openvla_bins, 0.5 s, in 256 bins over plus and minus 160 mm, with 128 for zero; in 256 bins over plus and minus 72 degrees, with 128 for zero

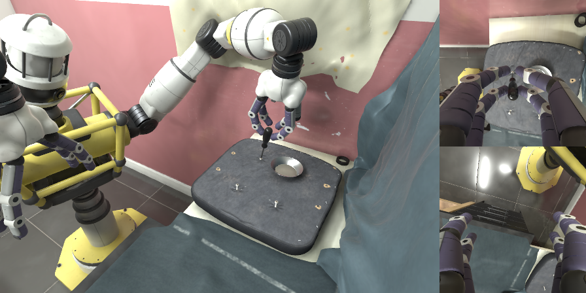R -445 115 627, 0 82 58, 24 -56 79, 202, tips 29 -117 235, 29 116 235, -29 116 235, -29 -116 235. L 189 -70 880, -1 63 77, 86 40 -32, 11, tips 29 19 235, 29 -18 235, -29 -22 235, -29 24 235. Camera 672, 0 -82 -58

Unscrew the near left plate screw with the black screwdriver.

128 128 128 128 128 128 255 128 128 128 128 128 128 128 128 128 128 128 128 109 126 129 131 72 63 15 128 128 128 128 128 128 128 128 128 128 128 128
